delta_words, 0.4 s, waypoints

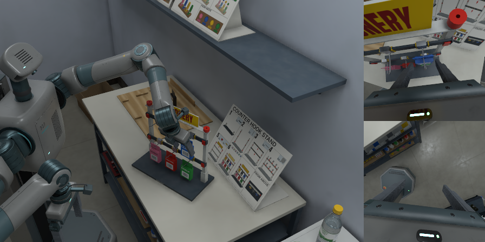R -362 986 723, 0 100 0, -12 0 -99, 128. L 7 1022 1166, 27 90 33, 79 -1 -62, 74. Base. Camera 1999, 0 60 80, 100 0 0

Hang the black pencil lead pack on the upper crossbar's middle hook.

R right 0 tipaway 0 L left 80 up 52 near 11 cw 3 B500500500
